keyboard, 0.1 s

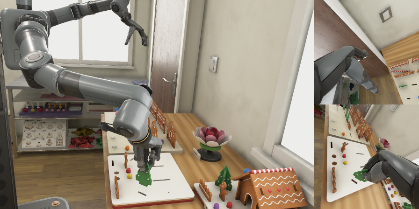R -9 401 669, 2 100 4, 47 -5 88, 1, tips 16 39 123, 24 56 125, 6 57 124, -13 42 57. L -115 84 1461, 0 100 0, -89 0 -47, 96, tips 17 13 122, 29 -106 123, 6 -107 125, -18 -107 121. Base. Camera 513, 2 29 96, 100 -8 0

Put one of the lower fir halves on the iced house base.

R> f4 x1
